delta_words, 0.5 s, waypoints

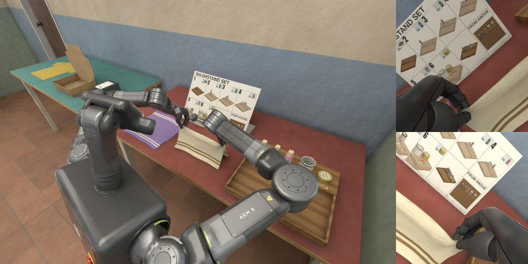R 93 582 615, 0 100 0, 52 0 86, 0, tips 14 50 123, 26 59 126, 5 65 124, -10 41 57, -22 41 51. L -92 583 755, 0 100 0, -68 0 -73, 0, tips 17 -42 124, 24 -58 124, 9 -56 126, -10 -43 56, -22 -42 51. Base. Camera 707, -1 64 77, 100 2 0

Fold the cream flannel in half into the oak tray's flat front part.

R up 73 tipaway 0t504525488i495483493m500492497r500501500l500501499 L up 74 tipaway 0t502472486i498509497m495517491r500500500l501500500
